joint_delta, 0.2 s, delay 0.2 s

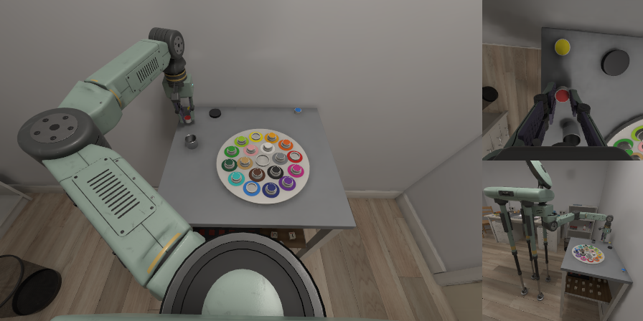R joints -59 99 91 76 81 91 158, 795 209 845, 0 0 -100, 8 -100 0, 24. Torso joints 603. Base. Head 1 53. Camera 230 1 1324, 60 1 -80, 2 -100 0

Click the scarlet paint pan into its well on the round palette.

R492524476628475505378476 B500500500 E499500
